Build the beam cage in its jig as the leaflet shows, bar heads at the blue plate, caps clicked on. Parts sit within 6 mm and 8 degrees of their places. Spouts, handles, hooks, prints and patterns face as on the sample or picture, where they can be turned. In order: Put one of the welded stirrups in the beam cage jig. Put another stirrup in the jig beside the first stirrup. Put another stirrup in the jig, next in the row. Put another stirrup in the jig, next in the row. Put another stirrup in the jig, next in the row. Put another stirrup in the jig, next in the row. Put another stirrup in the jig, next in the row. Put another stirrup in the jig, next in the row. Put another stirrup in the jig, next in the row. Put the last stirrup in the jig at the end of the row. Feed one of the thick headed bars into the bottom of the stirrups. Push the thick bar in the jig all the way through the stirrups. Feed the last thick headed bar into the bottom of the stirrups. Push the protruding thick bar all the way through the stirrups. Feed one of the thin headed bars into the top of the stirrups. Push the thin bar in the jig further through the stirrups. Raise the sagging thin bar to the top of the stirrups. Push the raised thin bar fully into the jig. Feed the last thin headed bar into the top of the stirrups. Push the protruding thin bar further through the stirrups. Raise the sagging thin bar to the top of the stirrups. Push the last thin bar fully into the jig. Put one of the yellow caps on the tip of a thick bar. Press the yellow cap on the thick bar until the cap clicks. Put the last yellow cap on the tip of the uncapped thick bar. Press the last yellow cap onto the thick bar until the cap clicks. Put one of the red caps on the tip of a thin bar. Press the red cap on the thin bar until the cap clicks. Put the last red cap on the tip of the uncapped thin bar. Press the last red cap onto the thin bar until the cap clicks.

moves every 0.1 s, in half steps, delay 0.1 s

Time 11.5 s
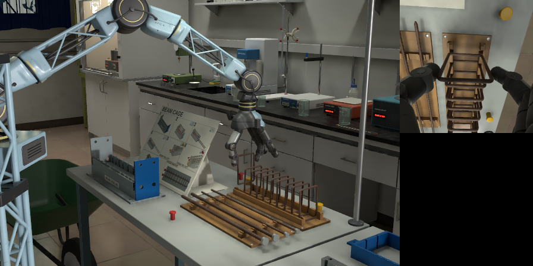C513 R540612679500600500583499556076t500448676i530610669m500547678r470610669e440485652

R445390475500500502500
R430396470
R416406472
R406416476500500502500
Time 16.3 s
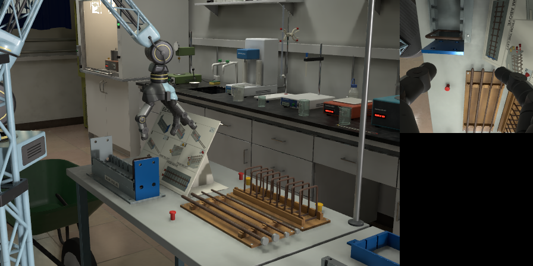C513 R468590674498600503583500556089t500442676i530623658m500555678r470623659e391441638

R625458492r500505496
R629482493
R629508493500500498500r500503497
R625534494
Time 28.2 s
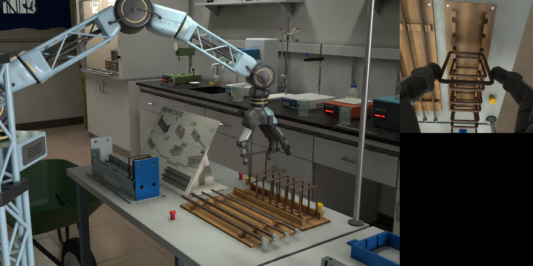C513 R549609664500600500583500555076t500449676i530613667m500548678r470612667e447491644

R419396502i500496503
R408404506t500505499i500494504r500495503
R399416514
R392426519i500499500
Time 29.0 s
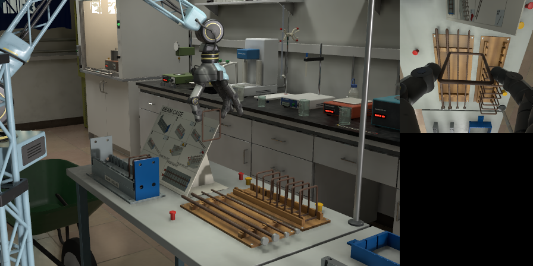C513 R506574670502600500583498555075t500449676i530605671m500548678r470603672e410451640

R374486545
R374496547
R376510546
R378524546
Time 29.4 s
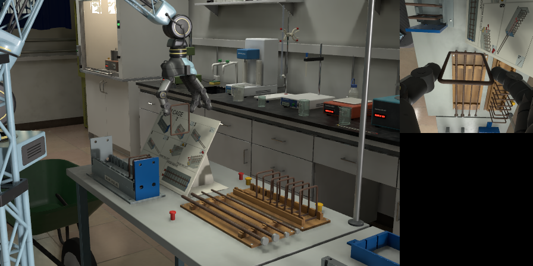C513 R479572680502600499583499555075t500449676i530603673m500548678r470603672e391441638

R382536543
R385548539498500500500
R393566529
R406584519
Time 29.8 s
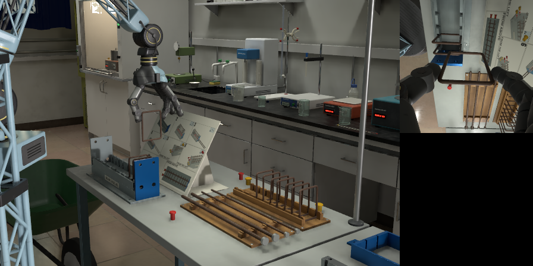C513 R451583689502600498583500555075t500449676i530603673m500548678r470603673e379437640

R431594502
R457596489
R481578487
R494554491
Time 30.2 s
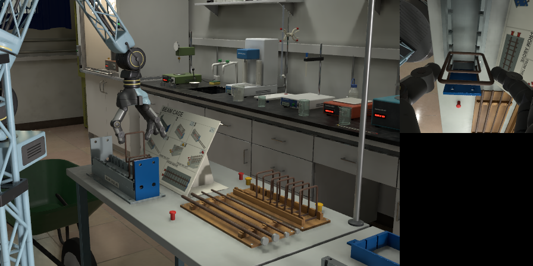C513 R440601688502600497583500555075t500449676i530603673m500548678r470603673e381440646

R499526496
hold
hold
hold
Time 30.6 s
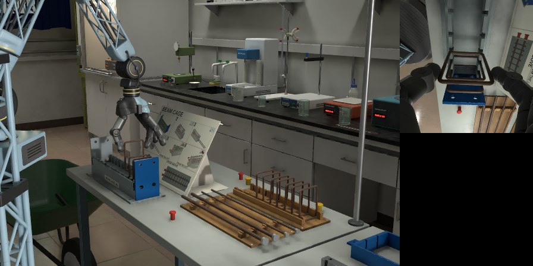C513 R440606688501600498583500555075t500449676i530603673m500548678r470603673e384443649

R500500500
R500508500t500504500i500501499m500494500r500501499
R498524500498498498500i500502498r500502499
R498536500t500503500i500503498m500495500r500504498
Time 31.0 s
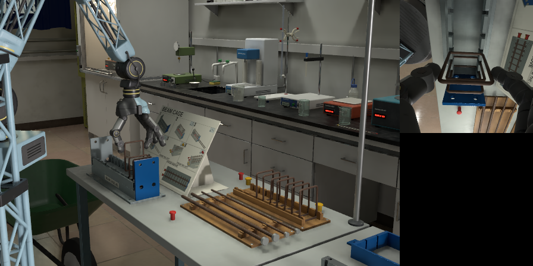C513 R440609688502600497583500556076t500449676i530603672m500548678r470603672e385444651

R500540502498500498500i500504497r500504497
R502538500i500505497r500504497
R500536500r500504497
R498528500t500503500i500504498r500504498
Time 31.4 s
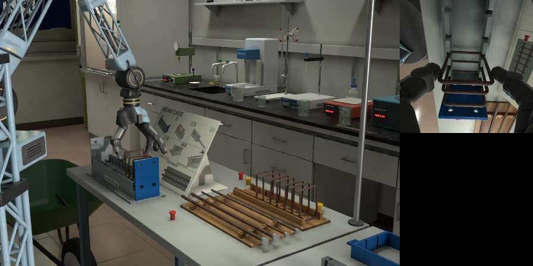C513 R440617688502600496583500556076t500449676i530608669m500548678r470608669e389448657

R498514500r500503498
Ri500502499m500495499r500502499
hold
hold
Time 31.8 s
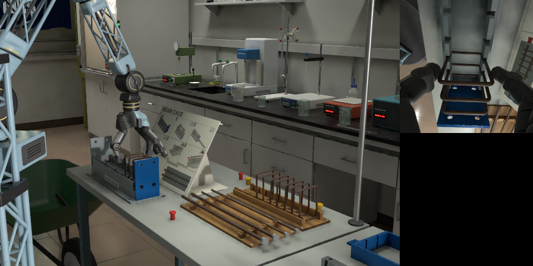C513 R440619688502600496583500556076t500449676i530611668m500548678r470611667e390449658

Rt500501500m500498500
R500500498502500500500t500501500m500500501r500499500
Rt500499500
R502496500m500501500
R500478502t500498500
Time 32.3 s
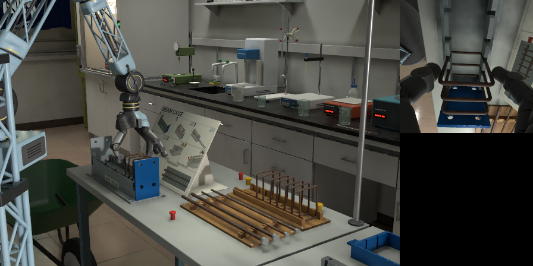C513 R440619688503600497583500556078t500449676i530611667m500550679r470610667e391449657

R502454502t500498500m500501500
R509424496t500495500m500504500
R525406491t500495500i500506495m500506500r500507496
R552404485i500510493r500511493
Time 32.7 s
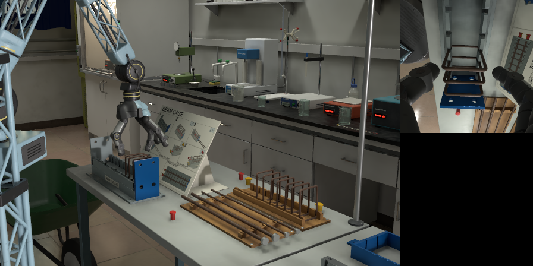C513 R442604687503600497583499556084t500445676i530612667m500553679r470612666e384442648

R578412480i500511492r500511492
R595422477i500508494r500507494
R605432473500500502500t500499500
R610444470i500502498r500503498
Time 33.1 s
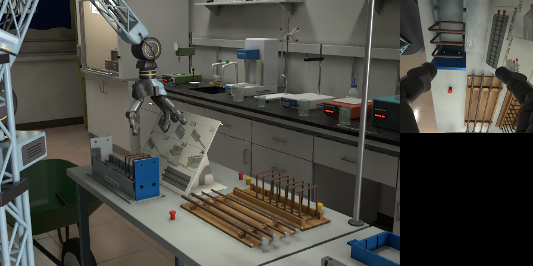C513 R462586682502600498583500556089t500443676i530623659m500555678r470623658e385440641

R616456469i500502498
R619470471
R620484468500500500500i500503497
R622500466
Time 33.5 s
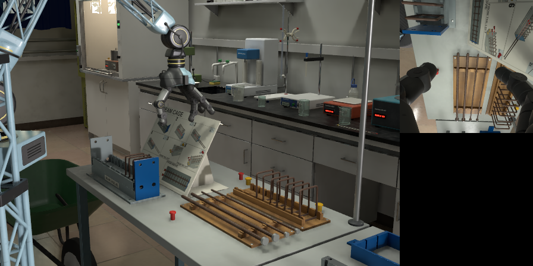C513 R484579677501600498583500556089t500443676i530622659m500556678r470625657e394443641

R622512468502502500500
R621524470i500504496
R619532471i500504496
R615542471
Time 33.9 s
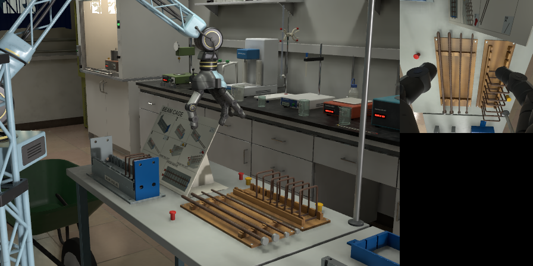C513 R510583670500600498583501555090t500443676i530622659m500556678r470625657e411453643

R613548472502500498500
R610556470
R607562473502500500500
R601572476
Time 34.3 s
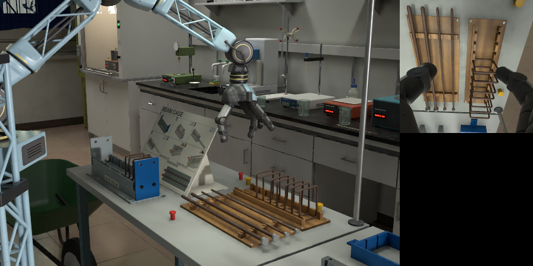C513 R535594663500600499583501555090t500443676i530622659m500556678r470625657e431470643

R593580477502500498500
R572584483
R549584489502500498500
R526578495
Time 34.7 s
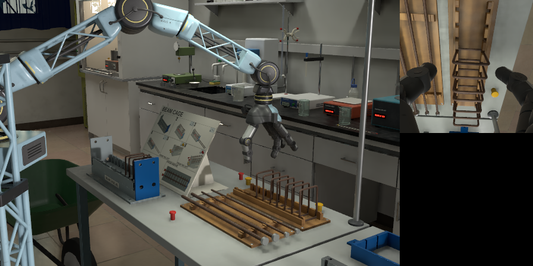C513 R554613659499600499583501555090t500443676i530622659m500556678r470625657e451495641

R508570499
R500556502
R498542502
R498524502
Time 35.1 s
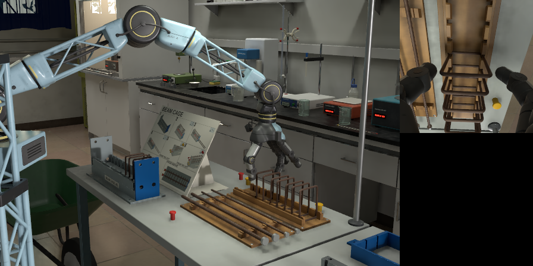C513 R555625658499600500583501555090t500443676i530622659m500556678r470625657e454501641

hold
hold
hold
Rt500502500i500503497m500499500
Rt500505500m500495500
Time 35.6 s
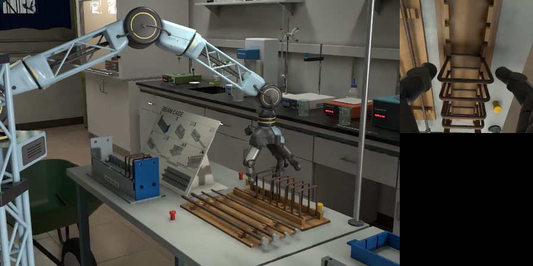C513 R555627659500600500583500556090t500443676i530622659m500556678r470625657e455502642

Rt500508500m500492500
Rt500511500i500503497m500489500
Rt500511500m500489500
Rt500502500i500502498m500496500r500498501
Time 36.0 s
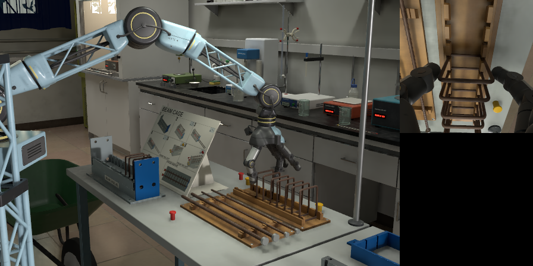C513 R555627659500600500583500556076t500449676i530621660m500549678r470625657e455502642

R500496500t500502500i500499501m500494499r500494505
R500478500i500496503r500493506
R498452498t500505500i500495504m500492499r500492506
R491420497t500505499i500495504r500492506
R481400495i500494504r500492506
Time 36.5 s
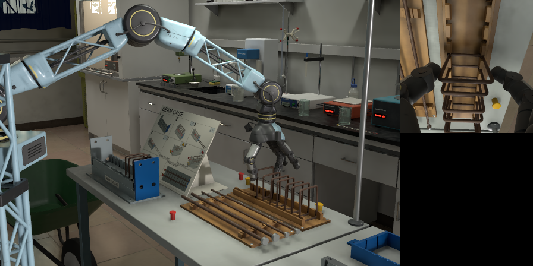C513 R555620658500600500583500556076t500449676i530616664m500548678r470616664e452496641

R459392495i500496503r500492505
R437394497r500492505
R419400502500500502500i500497502
R408408510i500498501r500495503
